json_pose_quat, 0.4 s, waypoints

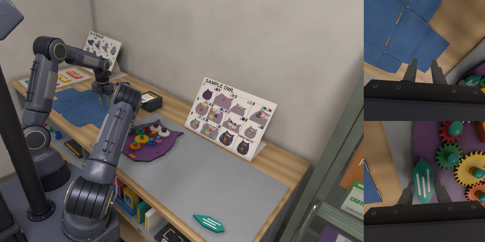R 475 185 50, 0 -1 -100, -3 -100 1, 42. L 487 380 112, 0 0 -100, 50 -86 0, 29. Base. Camera -141 -694 799, 65 53 -55, 67 -74 7
{"right": {"position": [0.475, 0.185, 0.050], "rotation": [0.004, 1.000, -0.013, 0.002], "gripper": 0.042}, "left": {"position": [0.487, 0.380, 0.112], "rotation": [0.001, -0.965, -0.261, 0.000], "gripper": 0.029}, "base": [0.000, 0.000, 0.000]}

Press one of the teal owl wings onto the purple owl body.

{"right": {"position": [0.474, 0.183, 0.050], "gripper": 0.032}, "left": {"position": [0.488, 0.378, 0.112]}}
